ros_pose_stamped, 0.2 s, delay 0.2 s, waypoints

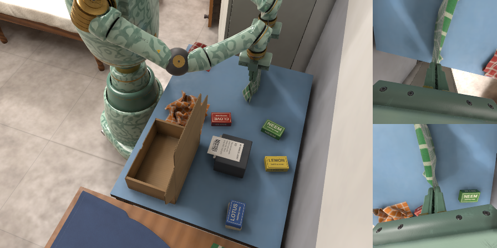R 591 -55 132, 8 -1 -100, 100 -1 8, 2. L 593 128 131, 8 0 -100, -100 1 -8, 2. Base. Camera 639 -946 1063, -19 53 -83, 94 34 0
right_pose: {position: {x: 0.5911, y: -0.0547, z: 0.1316}, orientation: {x: 0.709, y: 0.704, z: 0.025, w: 0.031}}
right_gripper: {position: 0.0023}
left_pose: {position: {x: 0.5928, y: 0.1275, z: 0.1307}, orientation: {x: -0.703, y: 0.710, z: -0.030, w: 0.029}}
left_gripper: {position: 0.0022}
base: {forward: 0.0000, left: 0.0000, turn_left: 0.000}

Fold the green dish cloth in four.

right_pose: {position: {x: 0.5906, y: -0.0549, z: 0.1386}, orientation: {x: 0.709, y: 0.704, z: 0.023, w: 0.026}}
left_pose: {position: {x: 0.5927, y: 0.1272, z: 0.1368}, orientation: {x: -0.704, y: 0.710, z: -0.025, w: 0.024}}
left_gripper: {position: 0.0031}
base: {forward: 0.0000, left: 0.0001, turn_left: 0.000}
